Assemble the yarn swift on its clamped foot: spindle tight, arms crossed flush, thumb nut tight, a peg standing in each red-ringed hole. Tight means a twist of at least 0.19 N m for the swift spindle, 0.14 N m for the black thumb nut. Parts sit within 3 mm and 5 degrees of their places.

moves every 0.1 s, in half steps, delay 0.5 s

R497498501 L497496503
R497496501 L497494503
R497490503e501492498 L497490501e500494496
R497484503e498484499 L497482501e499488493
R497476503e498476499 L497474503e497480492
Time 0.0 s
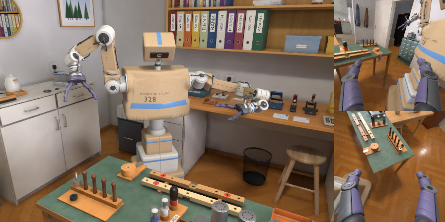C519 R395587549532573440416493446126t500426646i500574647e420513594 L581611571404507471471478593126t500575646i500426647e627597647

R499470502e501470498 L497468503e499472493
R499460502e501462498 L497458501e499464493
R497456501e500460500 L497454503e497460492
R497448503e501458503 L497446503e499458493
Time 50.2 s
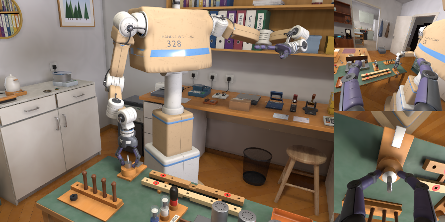C519 R460651499499600499599501484037t500473646i500527647e435569554 L623527548416507446446478581126t500575646i500426647e644516627

R497498501503388499500e474476448
R498498499503390499500
R500498500500386500500
R499498502500388500500
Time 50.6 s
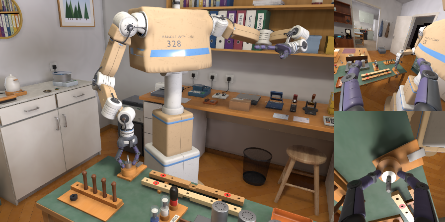C519 R460651499499600499571501571036t500473646i500527647e422563540 L623527548416507446446478581126t500575646i500426647e644516627

R497498501500386500500e491480459
R497498501501386498500
R499498502501384498500
R498498499500386500500
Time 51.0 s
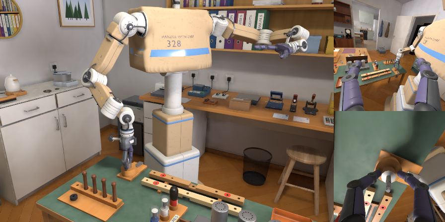C519 R460651499500600500494500600036t500473646i500526647e416558529 L623527548416507446446478581126t500575646i500426647e644516627

R498498499500394500500
R498498499500434500500
R499498502500476500500
hold
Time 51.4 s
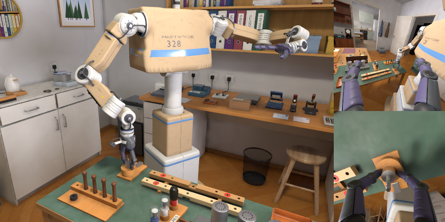C519 R459651499500600499421500561036t500473646i500526647e414553520 L623527548416507446446478581126t500575646i500426647e644516628

hold
Rt500505500i500495500
R497498501500502500500
R497498501500504500500t500505500i500494500
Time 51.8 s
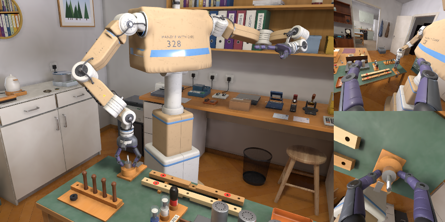C519 R459651499500600499400500505036t500473646i500526647e414550515 L623527548416507446446478581126t500575646i500426647e644516628

R497498501500510500500t500501500i500494500
R499498502500522500500t500506498i500492497e504508510
R499498502500540500500t500517493i500477490
R498498499500570500500t500527488i500464481
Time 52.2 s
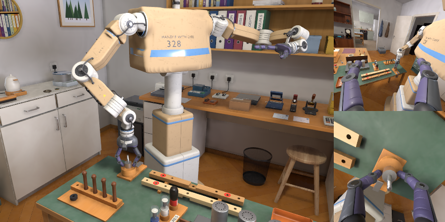C519 R460651499500600499400500504030t500477646i500523647e414550515 L623527548416507446446478581126t500575646i500426647e644516628

R498498499500598500500t500527488i500464481
R498498499498610499500t500521491i500470486e505522536
R496498500498612499500t500524489i500467483
R496498500500612500500t500526488i500463480
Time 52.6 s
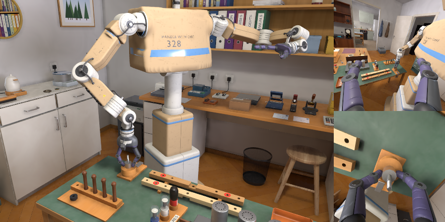C519 R460651499500600500402500521026t500478646i500521646e414551517 L623527548416507446446478581126t500575646i500426647e644516628

R496498500500612500500t500528487i500462479e515524543
R495498502500612500500
R495498502500614500500
R494498504500610500500e525526549
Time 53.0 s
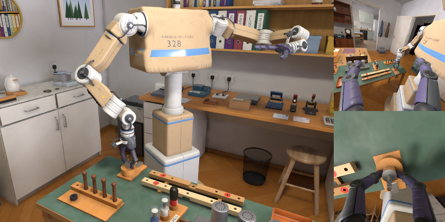C519 R460651499500600499444501583024t500479645i500520646e415556524 L623527548416507446446478581126t500575646i500426647e644516628

R494498504500614500500
R496498505500612500500
R495498507499612502500e544524555
R495498507500610500500e550524557
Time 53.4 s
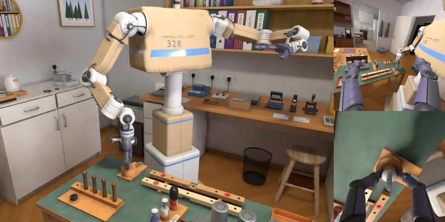C519 R460651499500600500514500599024t500479645i500520646e418559531 L623527548416507446446478581126t500575646i500426647e644516628

R497498507500610500500e552518552
R497498507500610500500
R499498508500608500500
R499498508500596500500
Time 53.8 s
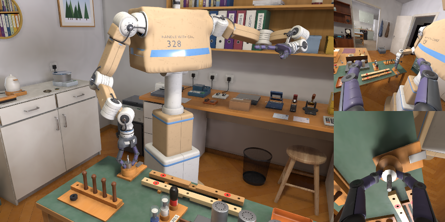C519 R460651498500600499589500546024t500479645i500520646e426566545 L623527548416507446446478581126t500575646i500426647e644516628

R501498509502576501500
R501498507500560500500
R501498507500546500500
R501498507500538500500
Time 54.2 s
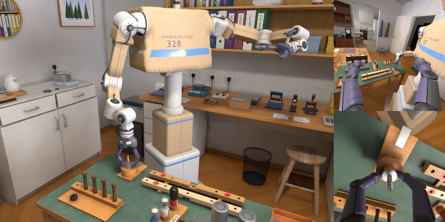C519 R459651498500600499594499466024t500480645i500520646e437569555 L623527548416507446446478581126t500575646i500426647e644516628

R504498506500538500500
R502498505500538500500
R502498505500538500500
R504498506500538500500
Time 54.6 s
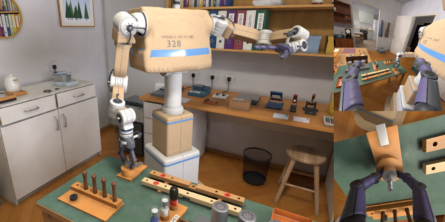C519 R459651499500600499568499427024t500480645i500521646e442570559 L623527548416507446446478581126t500575646i500426647e644516628

R505498504500538500500
R503498503501538498500
R503498503501538498500
R503498503500538500500
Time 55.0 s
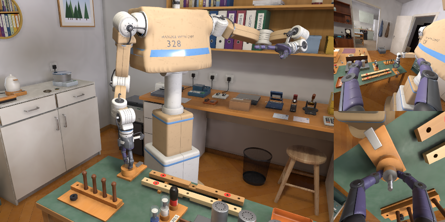C519 R459651499500600499544499410024t500480645i500521646e445570561 L623527548416507446446478581126t500575646i500426647e644516628

R503498503500538500500
R503498503500538500500
R504498502500538500500
R504498502500538500500
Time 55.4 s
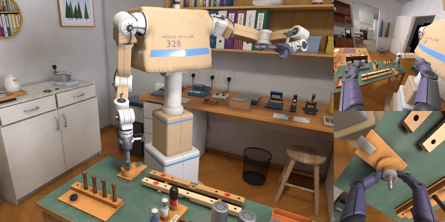C519 R459651499500600499516499401024t500480645i500521646e448570562 L623527548416507446446478581126t500575646i500426647e644516628

R504498502501538498500
R504498502501538498500
R504498502500538500500
R502498501500540500500
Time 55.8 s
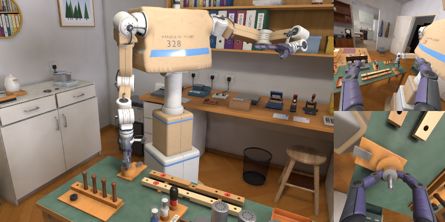C519 R459651499500600499487499401024t500480645i500521646e450570563 L623527548416507446446478581126t500575646i500426647e644516627

R502498501500538500500
R502498501500538500500
R502498501500538500500
R502498501501538498500
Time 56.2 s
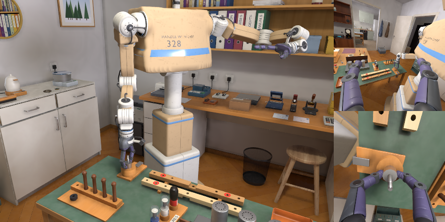C519 R459651499500600500462500408024t500480645i500521646e452570563 L623527548416507446446478581126t500575646i500426647e644516627

R501498498501538498500
R501498498500524500500
hold
R497498501501496498500
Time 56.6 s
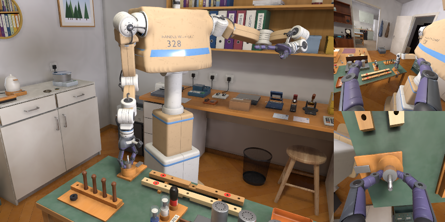C519 R459651499499600500435499424024t500480645i500521646e455570564 L623527548416507446446478581126t500575646i500426647e644516627

hold
hold
hold
R498498499500500500500
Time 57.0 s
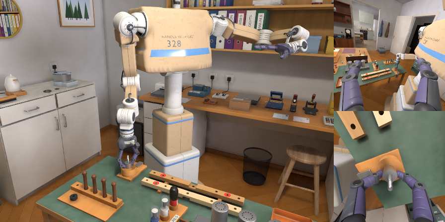C519 R459651500499600500422499437024t500480645i500521646e457570563 L623527548416507446446478581126t500575646i500426647e644516627

Rt500515494i500476490
Rt500501500i500497500
Rt500498500i500502500
Rt500497500i500504500
Rt500492500i500509500
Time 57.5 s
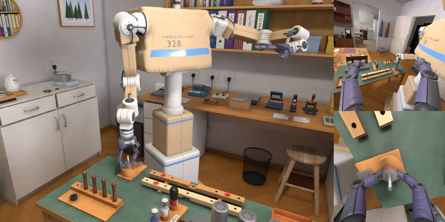C519 R459651500500600500424500435024t500480645i500521646e457570563 L623527548416507446446478581126t500575646i500426647e644516627

Rt500478500i500522500
Rt500481500i500524499
Rt500488500i500522499
Ri500508499
Ri500498500
